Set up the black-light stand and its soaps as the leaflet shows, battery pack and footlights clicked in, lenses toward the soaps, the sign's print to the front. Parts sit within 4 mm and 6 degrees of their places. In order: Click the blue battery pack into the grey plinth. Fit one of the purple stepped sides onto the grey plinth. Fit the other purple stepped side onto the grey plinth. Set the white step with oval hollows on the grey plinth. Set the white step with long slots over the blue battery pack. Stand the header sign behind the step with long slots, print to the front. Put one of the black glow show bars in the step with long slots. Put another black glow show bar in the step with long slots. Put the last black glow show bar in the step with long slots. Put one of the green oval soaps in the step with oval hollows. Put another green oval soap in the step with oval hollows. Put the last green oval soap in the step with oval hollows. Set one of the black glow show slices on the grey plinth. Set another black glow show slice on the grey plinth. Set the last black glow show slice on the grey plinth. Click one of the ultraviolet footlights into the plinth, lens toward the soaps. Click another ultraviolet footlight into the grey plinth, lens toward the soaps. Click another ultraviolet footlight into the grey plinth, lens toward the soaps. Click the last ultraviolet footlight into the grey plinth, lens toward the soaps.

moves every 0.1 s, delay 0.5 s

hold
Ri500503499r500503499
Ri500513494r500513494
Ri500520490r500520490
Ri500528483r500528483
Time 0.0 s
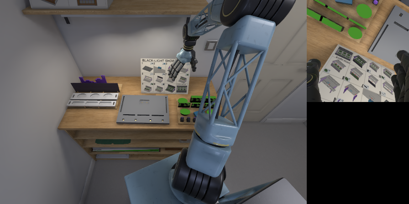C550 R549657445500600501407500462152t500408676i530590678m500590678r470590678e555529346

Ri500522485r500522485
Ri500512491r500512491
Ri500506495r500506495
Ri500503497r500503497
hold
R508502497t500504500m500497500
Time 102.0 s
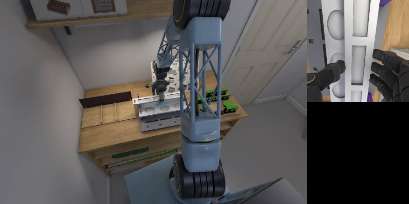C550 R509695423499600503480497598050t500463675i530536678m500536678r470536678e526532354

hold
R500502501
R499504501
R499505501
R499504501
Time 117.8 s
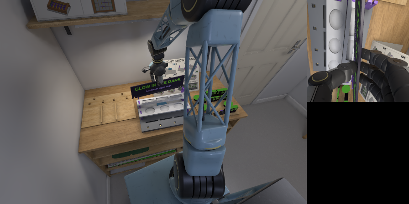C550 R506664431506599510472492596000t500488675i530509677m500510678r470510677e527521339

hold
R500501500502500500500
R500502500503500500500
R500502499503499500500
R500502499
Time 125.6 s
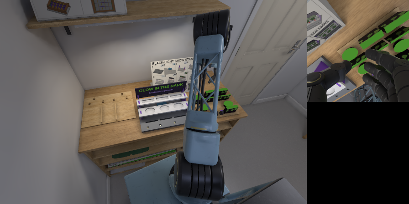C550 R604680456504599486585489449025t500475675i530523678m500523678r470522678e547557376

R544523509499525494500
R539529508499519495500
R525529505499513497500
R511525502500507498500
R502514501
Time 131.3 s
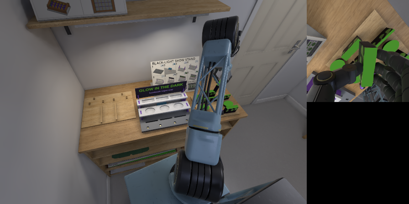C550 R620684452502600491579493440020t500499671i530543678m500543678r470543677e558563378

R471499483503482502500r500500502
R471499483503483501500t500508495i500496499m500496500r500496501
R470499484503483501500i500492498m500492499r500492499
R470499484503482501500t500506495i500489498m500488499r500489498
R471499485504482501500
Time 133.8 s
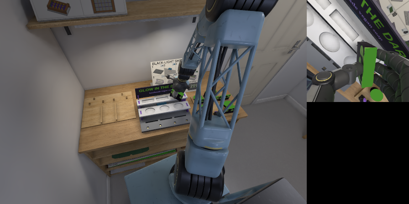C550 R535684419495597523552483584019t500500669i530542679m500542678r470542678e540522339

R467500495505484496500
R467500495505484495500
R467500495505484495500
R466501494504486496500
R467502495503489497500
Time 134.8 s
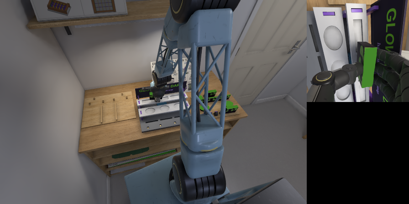C550 R499685414492593535491465593019t500500669i530542679m500542678r470542678e520520335

hold
hold
R493505499501498499500
R487510498501496499500
R488508498
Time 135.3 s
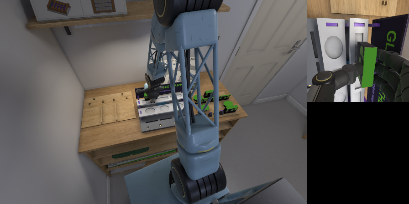C550 R491685414492593536485463592019t500500669i530542679m500542678r470542678e510520334

R497502499
hold
hold
R499500500
R499501501500500501500
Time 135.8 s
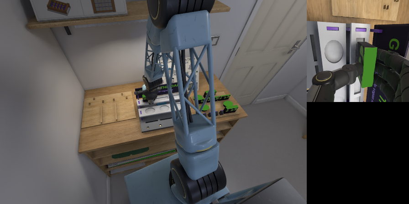C550 R488688413492593537481463591019t500500669i530542679m500542678r470542678e508522335

R499503501499499502500
R500503502
R500502501
R498502500
R499502500
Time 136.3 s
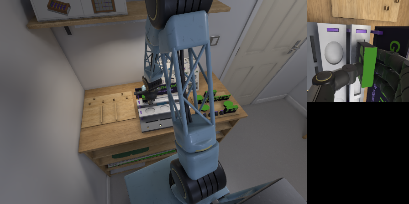C550 R488689413491593537481462591019t500500669i530542679m500542678r470542678e507522336

R500502500
R501502499
R500501498
R501500498
R501499498
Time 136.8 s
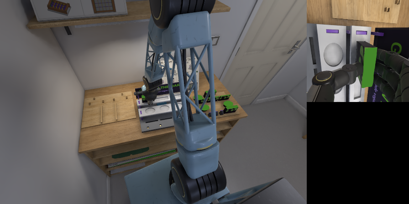C550 R487690414490593536481463591019t500500669i530542679m500542678r470542678e509523339

R501500498499500500500
R499501501496500499500
R499501504493500498500
R499501506492500498500
R499501505492500499500
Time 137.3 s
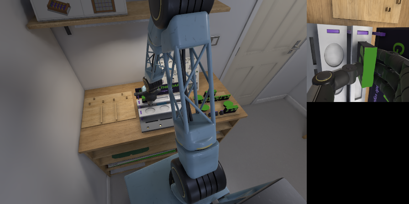C550 R487691413490593536481463591019t500500669i530542679m500542678r470542678e509523339

R499502503495500499500
R500503501
R500499499i500501499m500500501r500500501
Ri500501498
Rm500500501r500500501
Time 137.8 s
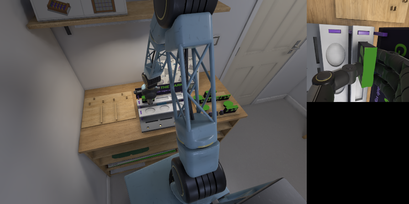C550 R487692414492596526480473594019t500500669i530542679m500542678r470542678e512525342

Rt500507495i500497498m500497500r500497500
Ri500493499m500494500r500494500
Ri500490500m500491499r500491499
Rt500493504i500502500m500502500r500502500
Rt500484509i500506500m500506500r500506500
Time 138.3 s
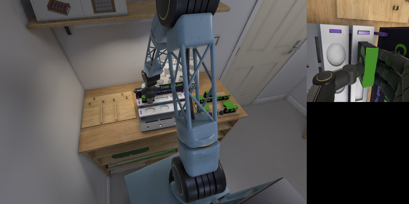C550 R487692415493597523480476595020t500502668i530545678m500545679r470545679e513525344

Rt500479510i500509499m500509500r500509500
R500500500t500487507i500505500m500505500r500505500
Rt500499500i500500501m500500499r500500499
Rt500507497i500497501m500497500r500497500
hold
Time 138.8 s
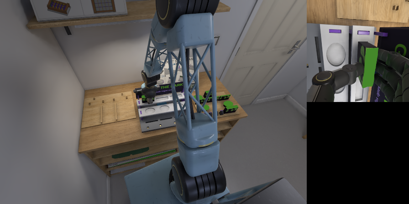C550 R487692415493597524480475595022t500499669i530545678m500545679r470545679e513525343

Rt500506498
Rm500499500r500499500
Rt500502499
Rm500500499r500500499
hold
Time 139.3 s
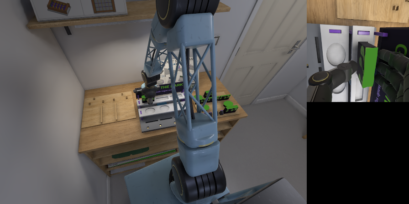C550 R487692415493597524480475595037t500489675i530550678m500549679r470549678e513525344

hold
R500486500500501501500t500472503i500483500m500484500r500484500
R500470500499503501500t500469503i500487500m500487500r500487500
R501453499499504501500t500470502i500494500m500494500r500494500
R500444500499506501500t500479500i500504500m500504500r500504500
R500439500498509501500t500484500i500509500m500509500r500509500
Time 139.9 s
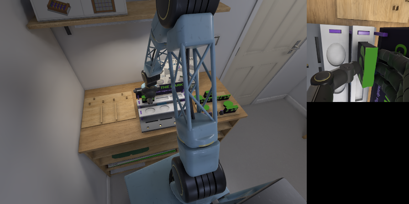C550 R487692415493597524480475595031t500493673i530549678m500548678r470548678e513525344

R501438499497511502500t500486500i500511500m500511500r500511500
R511445492497512502500t500487500i500512500m500512500r500512500
R524457483496513502500t500487500i500512500m500512500r500512500
R538476473496513502500t500488500i500512500m500512500r500512500
R549492467497513501500t500491500
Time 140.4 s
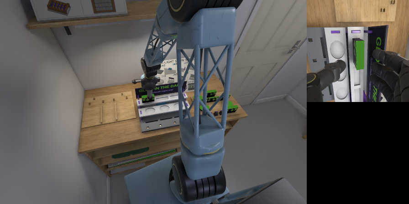C550 R487670415493597523488476596057t500460676i530540678m500540678r470540678e518517330

R557500470497513501500
R560501478497513501500
R562501493496513501500
R563501506496513501500
R561501519497513501500
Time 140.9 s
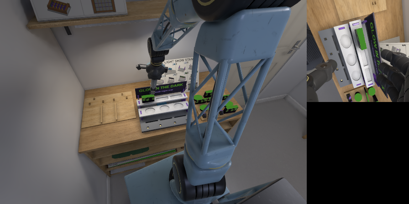C550 R499648406494598520512481597092t500442676i530557678m500557678r470557678e524508307

R559501526497513501500
R557501531497513500500
R555501534498513500500
R555500535498513500500
R555500535498513500500
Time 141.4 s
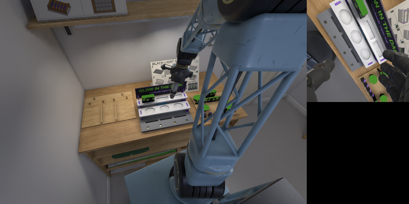C550 R532648400495599516536487592099t500438676i530560678m500560678r470560678e530506299

R554500536498513500500
R554500535499513500500
R554500535499513500500e520519535
R554500535498514499500e522522536
R554500535498513499500e521525536
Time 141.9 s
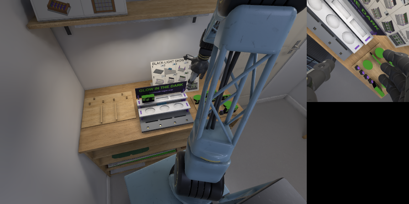C550 R563648417496599512558493581099t500438676i530560678m500560678r470560678e537511317

R554500535499513499500
R554500535499513500500
R551504533499513500500
R538524525499513499500
R523545516499513499500
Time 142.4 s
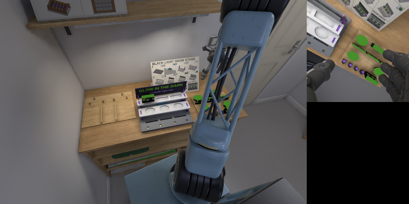C550 R592648436498600508576497565099t500438676i530560678m500560678r470560678e547522338

R509558507499513499500
R502563503499513499500
R499564500500512498500
R497564500500511498500
R497560499499509499500
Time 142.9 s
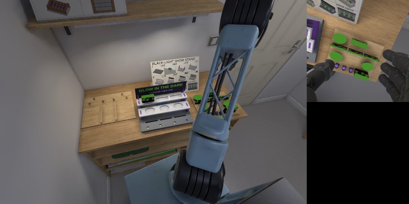C550 R617655452499600504590499544099t500438676i530560678m500560678r470560678e559539357

R499554499499507499500
R500542500500505499500
R499529500501502500500
R499514499
hold
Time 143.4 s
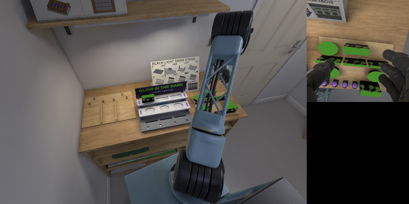C550 R619689453501600501597499523099t500438676i530560678m500560678r470560678e562556372

hold
hold
R498506501500499500500
R497513501
R497516501500499499500
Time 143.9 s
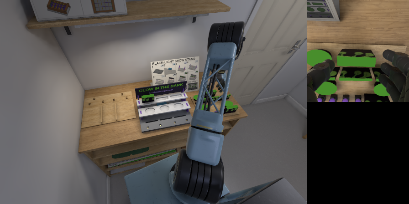C550 R619706453501600501599498517099t500438676i530560678m500560678r470560678e563566378

R499513501
R500507500
hold
hold
hold
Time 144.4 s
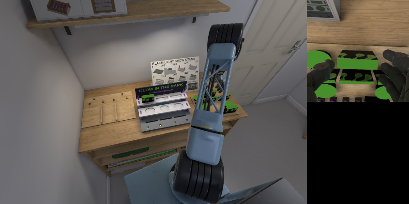C550 R618709453501600501598498518099t500438676i530560678m500560678r470560678e564568379

Rt500504500i500497500m500497500r500497500
Rt500508500i500494500m500493500r500493500
Rt500511500i500490500m500490500r500490500
Rt500509500i500489500m500490500r500490500
Rt500510499i500496500m500494500r500496500
Rt500525497i500491499m500485499r500491499
R500500500t500538492i500486498m500478498r500485498
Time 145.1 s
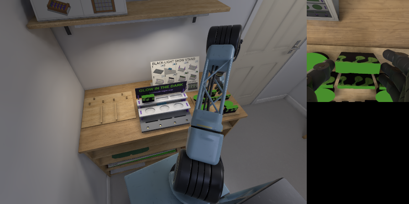C550 R618712453502600501598498519098t500438676i530560678m500560678r470560678e564570380

Rt500535493m500476498
R498492499t500534492i500484498m500464496r500484498
R496478496t500526495i500490499m500463498r500490499
R487465490t500518496i500497500m500465498r500497500
R475459480502500501500t500512498i500504501m500468499r500504501
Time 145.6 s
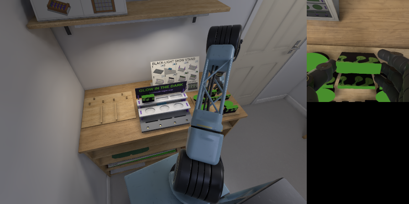C550 R618712453502600501598498519088t500446676i530548678m500557678r470548678e564570380

R464461472503500501500t500506499i500508501m500472499r500508501
R457466465503499501500t500502500i500510502m500475500r500510502
R450471464503499501500t500502500i500508501m500478500r500508501
R447474466503500501500t500504500i500506501r500506501
R444477471503500501500
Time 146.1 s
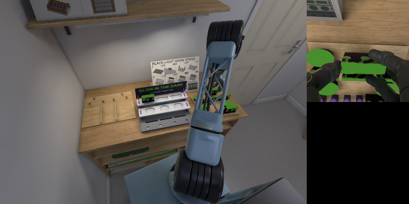C550 R616704451502600502598498518086t500456675i530530676m500566678r470529676e561563377

R440482477503499501500t500509500i500501500m500480499r500501500
R436487485502499501500t500513499i500497500m500478499r500497500
R434492493502500501500t500520498i500494499m500475498r500494499
R435498499503500501500t500523497i500493499m500474498r500493499
R439502502503499501500t500521497i500496499m500477498r500496499
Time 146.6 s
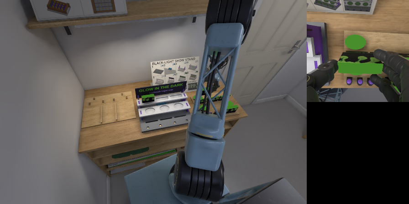C550 R592686435501600509598497519088t500448676i530541678m500559678r470540678e547537358

R450507502502499501500t500517498i500499500m500478499r500499500
R467512502501500501500t500512499i500503501m500479499r500503501
R483513501t500509499i500504501m500481499r500504501
R495507500t500508499i500505500m500482499r500505500
Rt500507499i500504500r500504500
